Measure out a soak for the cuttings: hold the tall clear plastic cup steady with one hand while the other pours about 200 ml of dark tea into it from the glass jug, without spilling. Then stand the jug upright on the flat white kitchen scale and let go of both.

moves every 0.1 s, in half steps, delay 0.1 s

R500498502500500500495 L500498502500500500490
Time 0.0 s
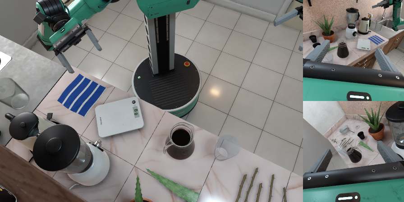C565 R437652357555528421418534455110e364710435 L595646371409520463465512593110e659688466

R508498503500496502500 L498506498502500498500
R518496504502490504500 L497518492505498494500
R532494503501484508500 L492540477509494489500
R542492502501480512500 L488564461514490485500
R550494503503476514500 L485582446516486482500
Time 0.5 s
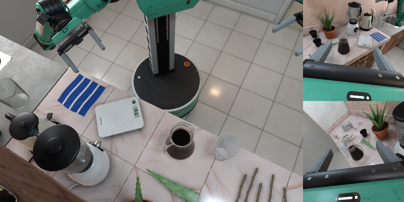C565 R442651357560531426420531449105e362707433 L594652367411527462463510592100e659688465

R560496506505470515500 L484594440518482480500
R563500509504466517500 L484596438518480480500
R563504511506466517500 L484598438516478484500
R561508512507464513500e476396483 L484594438514478485500
R559510512507462509500 L484594440513478487500
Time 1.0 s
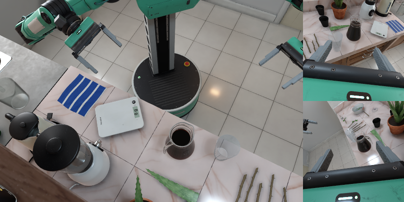C565 R460652358574545450436524427105e354681425 L589680348426548453447502585100e655690456

R558514506506462501500 L484592440511478491500
R555516496503464492500 L484594438507478493500
R542516478498474480500 L482594440502480496500
R528512463493486469500 L482592442500482500500e471534473
R513512451490498463500 L479594446498484502500
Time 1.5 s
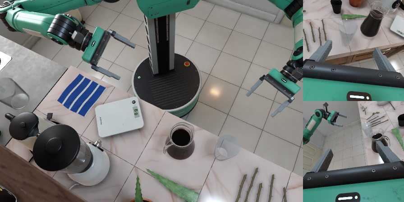C565 R472656356587539471459529414105e352663424 L585702333437554445434500575100e650696450

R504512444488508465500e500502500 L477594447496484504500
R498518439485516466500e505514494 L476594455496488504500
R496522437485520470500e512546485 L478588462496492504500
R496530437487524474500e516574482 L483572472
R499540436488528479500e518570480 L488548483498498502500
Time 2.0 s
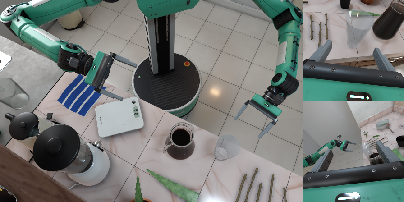C565 R472660339591508459459531414105e353668423 L579726320441551437427500568100e641707444

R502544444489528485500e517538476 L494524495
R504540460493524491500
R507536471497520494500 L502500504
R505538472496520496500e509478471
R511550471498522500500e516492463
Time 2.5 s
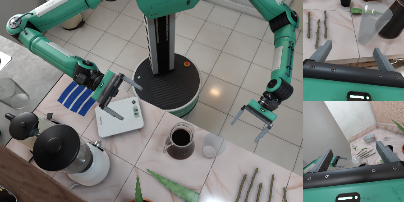C565 R473671326580495440444531423105e356675417 L577731319441550437427500568100e638710443

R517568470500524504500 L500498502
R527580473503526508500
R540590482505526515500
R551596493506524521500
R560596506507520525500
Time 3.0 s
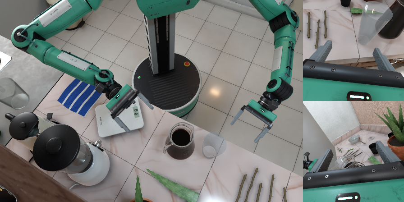C565 R481693319563502422425526440105e365680403 L577731319441550437427500568100e638710443

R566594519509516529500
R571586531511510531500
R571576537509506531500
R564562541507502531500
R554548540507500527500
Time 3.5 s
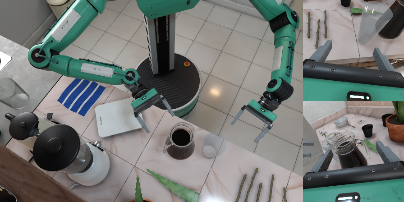C565 R497714325553522418415511448105e377688391 L577731319441550437427500568100e638710443

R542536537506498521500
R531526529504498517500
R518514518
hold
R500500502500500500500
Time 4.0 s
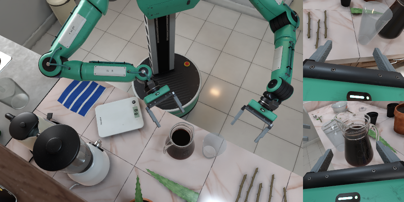C565 R506722331550533420415500447105e387693383 L577731319441550437427500568100e638710443

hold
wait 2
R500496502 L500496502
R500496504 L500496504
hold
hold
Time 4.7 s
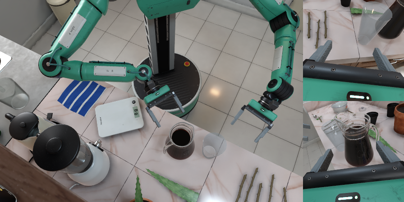C565 R505722331550533420415500447105e387692383 L577731319441550437427500568100e638710443

hold
R505504492496500498500 L486502501498500500497
R508510483492500495500 L470506499498500502500
R511524471485502490500 L444516498498500502500
R514534461479504488500 L422522494496500504500
R521536456481502488500 L407528488496500504500
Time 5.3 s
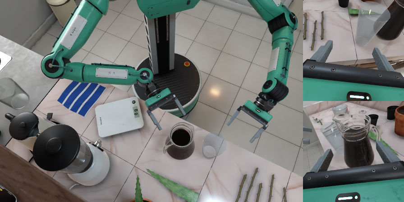C565 R507724328550527418415500448105e388696384 L572733318441549436427500568097e635712442

R525524454485500490500e535532494 L410532479496500504500e447526464
R524510460490500495500 L421538464e440520454
R522502466496500498497 L434538453e435514449
R519498470 L450532457e440510456
R519498472 L463522466e451504465
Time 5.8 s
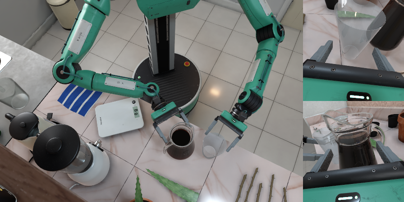C565 R513730315551514415414500449102e397704382 L548743309439546435427500568097e618719430

R517498476 L474516475
R514496481500500502497 L482512482498500500497
R507492491 L491506491
R502488498500500500497 L498500498500500500497
R500484502 L502496502
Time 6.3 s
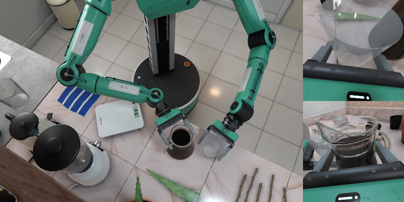C565 R516730310551514415414500449099e401704380 L543747303439545435427500568094e613719426

R502482504500500500497 L502498504500498500497
hold
R500496502498500500497 L500498502500500500497
R500498502
R500498502500500500497 L500496502500500500497
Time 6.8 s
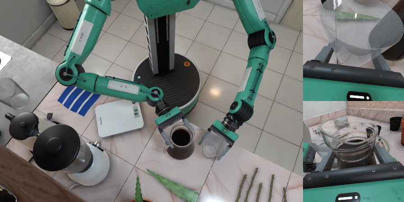C565 R516728310551514415414500449090e400703379 L543747303440545435427500568086e613719426

hold
R502498504500500500497 L502498504500500500497
hold
R502498504500500500497 L500498504500500500497
R502498504500500500490
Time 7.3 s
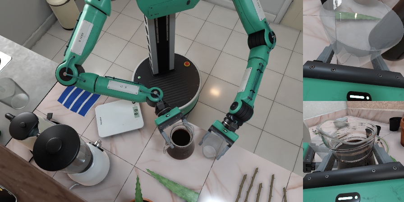C565 R516728310550514415414500449086e400703379 L543747303439546435427500568077e613719426

R502496504500500500490 L502498502500500500497
R502494504500500500490
R502490504 L500496502500500500497
R502482504 L500496504
R502464502
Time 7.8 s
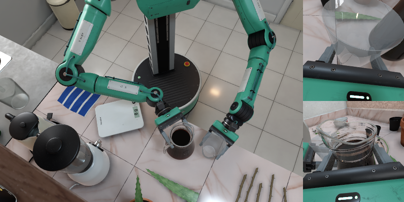C565 R516728310550514415414500449085e400702379 L543747303440546435427500568074e613719426

R498440498498504498500
R488424481496510498500
R476428459496514498500 L501496506498500500497
R464440438496518498500
R459462425498518496500 L500498504
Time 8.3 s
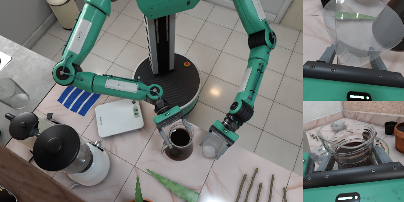C565 R514717305545515412411501454084e400698377 L543747303439546435427500568073e613719426

R461480430498516498500
R466490440498514498500
R476488459498510498500
R486488476498506498500
R493488491
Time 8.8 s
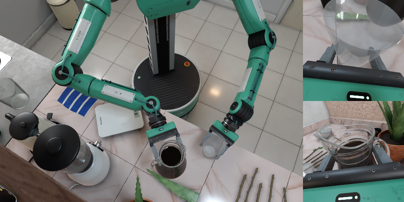C565 R504714288533514407406503467084e401695375 L543747303439545435427500568072e613719426

hold
hold
hold
R503490506
R511490511498500504500
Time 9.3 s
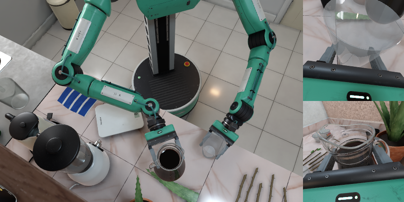C565 R503714286532514406405503468084e401695375 L543747303440545435427500568072e613719426

R522492516495500508500
R528492517493500511500
R531494515492500517500
R535494516489500525500
R540496518487500531500
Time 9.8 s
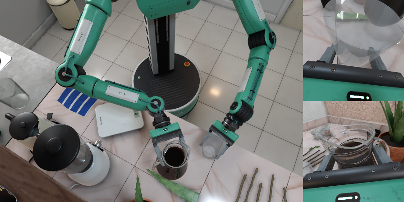C565 R508715288531515406405494468084e405695373 L543747303439545435427500568072e613719426

R544496519487500533500e545492476
R540496518486500535500e547490477
R537492516484500535500e542490480
R533494515484500535500e538492484 L500498504500500500500
R529494513486500535500e536488484
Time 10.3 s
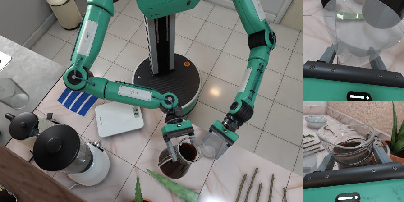C565 R518716292526514405412464470084e415694368 L543747303439545435427500568072e613719426

R525492513486500535500e534486483
R521490510484498537500e530484485
R515488510486500537500e523484488
R507488507489500527500e519488492
R504488504492500515500e511492495
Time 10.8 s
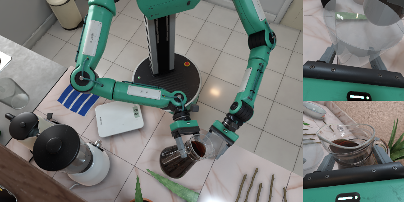C565 R524717294523512403427437475084e423691364 L543747303439545435427500568072e613719426

R500492504492498515500e509492495
R498492504490500521500e511490493
R498492504489500525500e511488493
R500494504490500523500e513490493
R500492504492500519500
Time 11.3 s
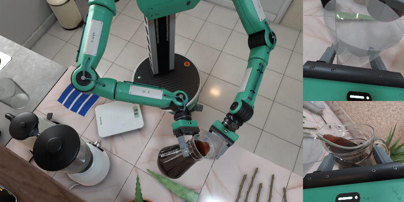C565 R524717294522510403436426478084e424689363 L543747303439545435427500568072e613719426

R500494504492500517500
R502490504492500517500
R502492504492500515500
R502490504493500513500
R500492504493500511500
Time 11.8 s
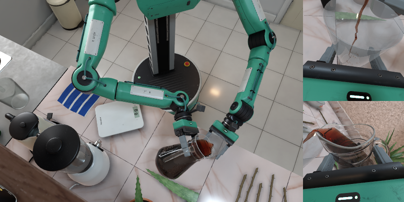C565 R525718294521509403444419481084e425688363 L543747303439545435427500568072e613720426

R500490504495500512500
R500490504495500512500
hold
R502488504495500510500
R502488504495500510500
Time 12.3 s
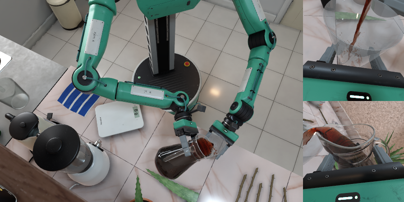C565 R525718294521508403447417482084e425687363 L543747303439545435427500568072e613720426

hold
R500488504493500509500
hold
R500488504495500510500
hold
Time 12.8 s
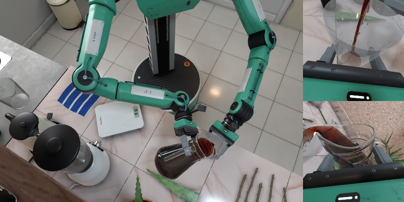C565 R525718294520508402449416483084e426687362 L543747303439545435427500568072e613720426

R500488504
R500488504495500508500
R500488504495500510500
hold
hold
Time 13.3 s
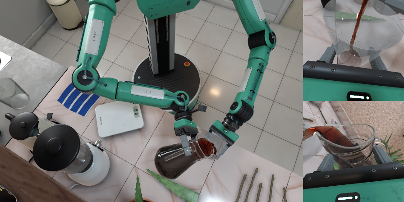C565 R525717294520508402450415483084e425686362 L543747303439545435427500568072e613720426

hold
hold
hold
R502488504495500510500
R502488504493500509500
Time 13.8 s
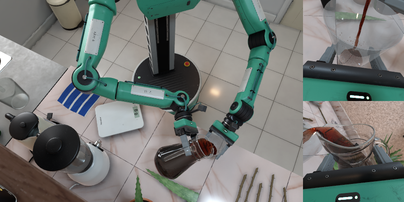C565 R525717294520508402451415483084e426686362 L543747303439545435427500568072e613720426

R502486504493500509500
hold
R500488504495500510500
hold
hold
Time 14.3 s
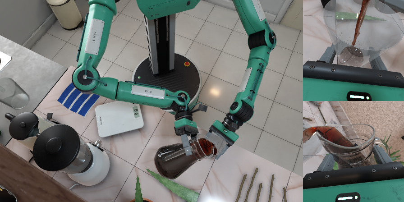C565 R525717294520507402453414484084e426686362 L543747303439545435427500568072e613720426

hold
R500490504495500508500
R500490504495500510500
R500488504
hold
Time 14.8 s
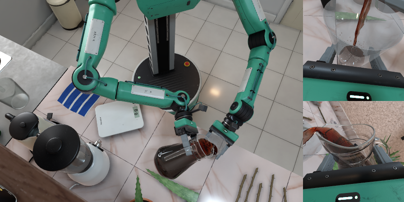C565 R525717294520507402454413484084e426686362 L543747303439545435427500568072e613720426

R502488504495500508500
hold
hold
hold
hold
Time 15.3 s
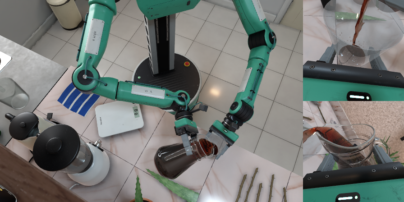C565 R525716294520507402454413484084e426685362 L543747303439545435427500568072e613720426

R500490504495500510500
hold
R500488504495500510500
hold
hold
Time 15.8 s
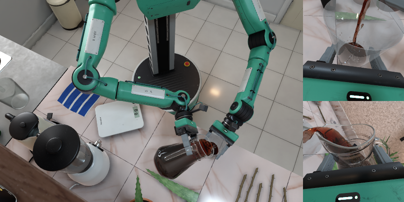C565 R525716294520507402456412484084e426685362 L543747303439545435427500568072e613720426

hold
R500492504496500504500
R500496504498500500500
R498500504501500490500
R498500504504500482500
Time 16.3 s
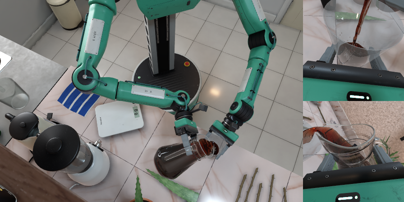C565 R525717294520508402452414483084e425686362 L543747303439545435427500568072e613720426

R498496504506500477500
R500486504507500475500
R500484504507500475500
R500486504507500475500
R494490503507500475500
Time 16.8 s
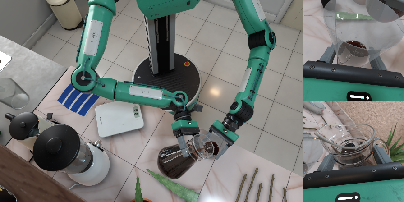C565 R524717293523511403430433476084e423691364 L543747303439545435427500568072e613720426

R488492501507500475500
R480490498507500475500
R476488498507500475500e479504508
R472486495507500473500e475502509
R470484495507500471500e473504511
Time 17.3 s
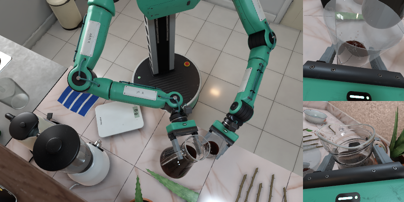C565 R521717292526513404415456471084e418693367 L543747303439545435427500568072e613720426

R466486495509500471500e471506513
R465486492509500473500e471504513
R463484492507500475500e471502513
R462484496504500476500e470502515
R459484506504498480500e464500518
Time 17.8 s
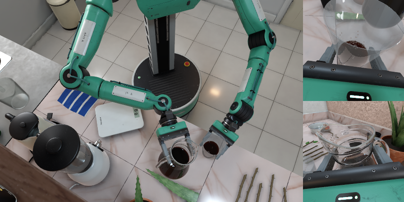C565 R512715289530514406406485468084e409695371 L543747303439545435427500568072e613720426

R452486515506498483500e453498523
R445486527505496486500e445494528
R442484536501494488500e438490534
R439488548499492494500e429484541
R436490556498490498500e429480545
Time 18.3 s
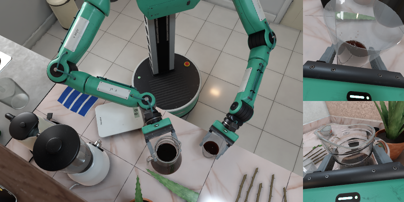C565 R499714294535515408406502465084e394693378 L543747303439545435427500568072e613719426

R431490565498490500500e424476555
R428490571498488500500e421472562
R426490575496488500500e421462568
R422492578496488500500
R419492580498488500500
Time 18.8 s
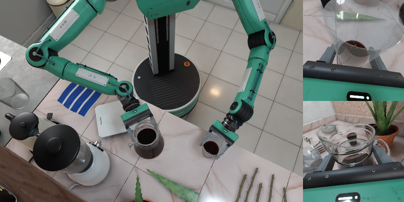C565 R481713310545515412411504455084e373686394 L543747303439545435427500568072e613720426

R417492580498488500500
R420490578498488502500
R422492576498488502500
R424492573498488500500
R429494569498490500500
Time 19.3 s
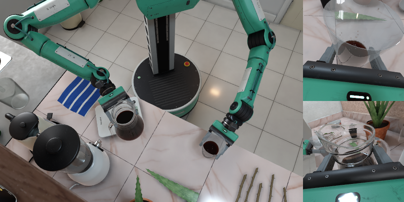C565 R460712330555515418417504445084e355669417 L543747303439545435427500568072e613719426

R433494564498490502500
R442496558496492502500
R451498549496494500500
R462502538498494500500
R473506525
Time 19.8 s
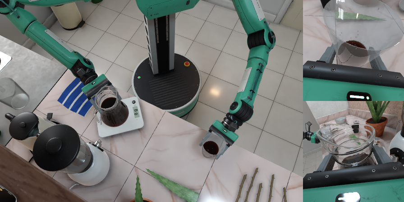C565 R443713346563514424423504437084e349648434 L543747303439545435427500568072e613719426

R486506515498498500500
R495500508
hold
hold
hold
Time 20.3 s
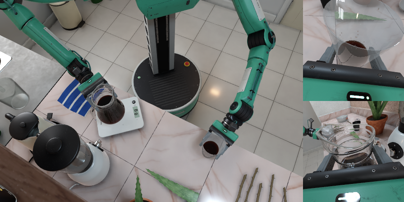C565 R440715348564515425424503435084e349647434 L543747303439545435427500568072e613719426

R502502504
R502514504
R502520504
R502516504
R504510504
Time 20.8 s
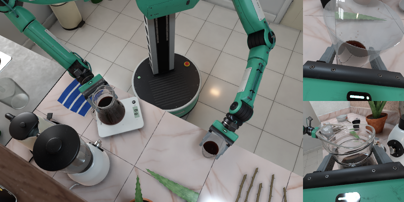C565 R440719348564515425424503436084e350649433 L543747303439545435427500568072e613719426

R502504504
R502498504
hold
hold
R504506502498500502510
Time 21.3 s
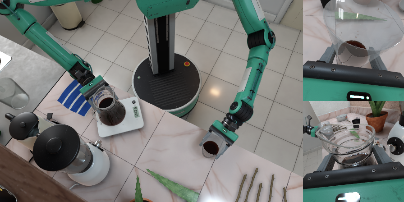C565 R440721348564514425423504436084e350651432 L543747303439545435427500568072e612719426

R504508502 L502496502500500500528
R502510502
R500508504500500500504
R500508504500500502500
R500508504498500502503 L502496504500500500510
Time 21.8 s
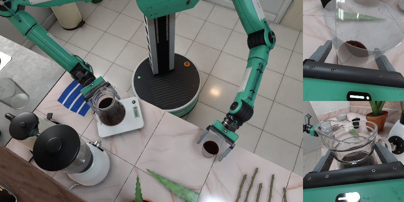C565 R440723348564514424424503436098e350653430 L543747303439546435427500568100e612719426

R499510506498500504500 L509492513
R497510510498500504500 L520484522
R490506515 L534470538
R484498522 L545458551
R470492539 L552450558502500498500e564478539
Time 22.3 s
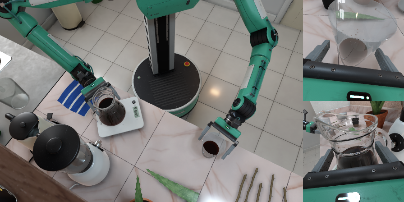C565 R438726350564514424424500436101e350652431 L548743309440546435427500568110e621719432

R456486556500500502500e497448534 L554446558507500495500
R454480560509500509500e499428548 L552444558509500493500
R454472556518500516500e506410559 L547446553509500493500
R458464552524500521500e513396566 L536458540507502495500
R461460548526500521500 L523474527504502496500
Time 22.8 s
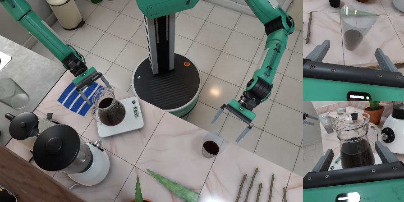C565 R428722362563523425424500436101e350637441 L560731322442552437426500568110e634712440

R465460543526500521500 L513486513
R470464537522500518500
R479472528517500514500
R486482519509500509500
hold
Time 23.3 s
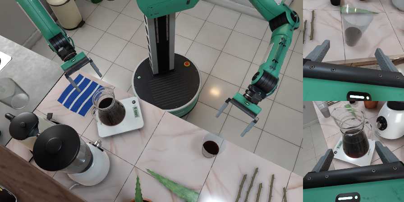C565 R420713372557548433424500436101e358611454 L563728325443554438427500568110e637709441

R498496504
R500498502500500500500
hold
hold
hold
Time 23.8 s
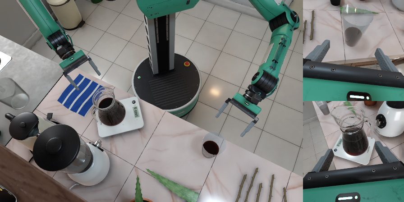C565 R419712373556550434424500435101e359609454 L563728325443554438427500568110e637709441

hold
hold
hold
hold
hold
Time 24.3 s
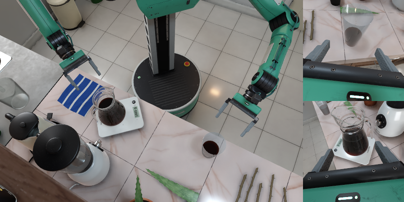C565 R419712373556550434424500435101e359609454 L563728325443554438427500568110e637709441

hold
hold
hold
hold
hold
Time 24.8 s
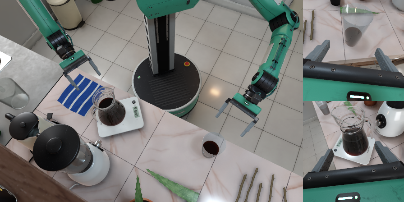C565 R419712373556550434424500435101e359609454 L563728325443554438427500568110e637709441

hold
hold
hold
hold
hold
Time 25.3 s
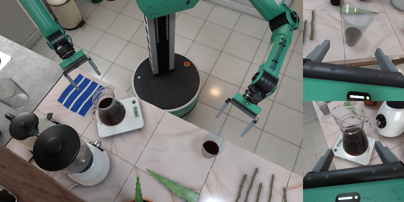C565 R419712373556550434424500435101e359609454 L563728325443554438427500568110e637709441

done
